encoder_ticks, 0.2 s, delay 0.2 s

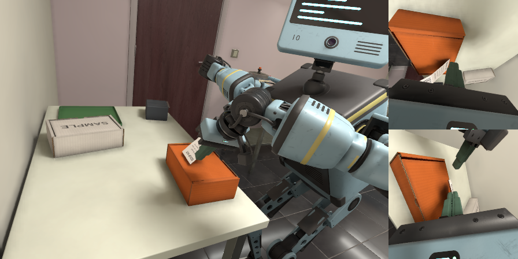R joints 142 20 -98 126 -138 83 17, 521 13 978, 84 23 -49, 50 -1 86, 0. L joints 134 36 -88 89 106 -67 -41, 606 91 960, 20 -50 -84, 97 -1 23, 0. Torso joints 300. Base. Camera 872 559 1253, -41 -83 -38, -91 38 16
3668,2270,934,3481,477,2997,2244,0,3573,2457,1052,3066,3259,1284,1584,0,300,0,0,2048

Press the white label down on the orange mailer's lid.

3629,2264,905,3500,422,3005,2274,0,3565,2421,1050,3058,3239,1298,1613,0,300,0,0,2048
